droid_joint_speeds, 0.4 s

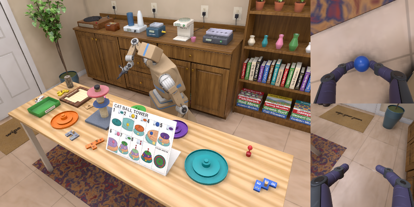R joints 2 115 -3 142 -55 -48 -98, 416 -506 554, 62 -38 -69, -49 -87 3, 60, tips 0 -38 146, 0 38 146. L joints -7 7 13 47 -13 -21 106, 55 371 25, 0 0 -100, 34 -94 0, 29, tips 0 22 145, 0 -24 146. Torso joints 79. Base. Camera 651 1824 1754, -22 -79 -58, -94 32 -8

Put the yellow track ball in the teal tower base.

[0.03, -0.06, -0.03, -0.01, 0.01, -0.01, -0.06, 0.53, 0.000, 0.000, 0.000, 0.000, 0.000, 0.000, 0.01, -0.01, 0.04, -0.04, 0.00, 0.00, -0.05, 0.89, 0.000, 0.000, 0.000, 0.000, 0.000, 0.000, 0.014, 0.000, 0.000, 0.000]
